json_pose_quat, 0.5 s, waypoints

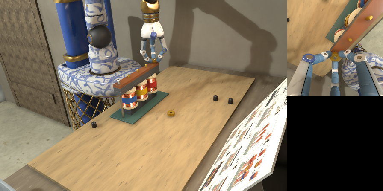R 385 25 173, 0 1 -100, -96 -29 0, 22, tips 0 -18 146, 16 9 146, -17 9 146. Base. Camera 1045 -654 498, -66 60 -46, 70 71 -9
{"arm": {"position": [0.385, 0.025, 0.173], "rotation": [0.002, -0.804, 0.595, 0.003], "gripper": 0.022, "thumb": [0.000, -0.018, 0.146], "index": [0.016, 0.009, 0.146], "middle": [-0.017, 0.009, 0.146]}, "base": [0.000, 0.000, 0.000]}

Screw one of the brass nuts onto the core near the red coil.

{"arm": {"position": [0.385, 0.025, 0.175], "gripper": 0.026, "thumb": [0.000, -0.021, 0.145], "index": [0.018, 0.010, 0.146], "middle": [-0.018, 0.010, 0.147]}}
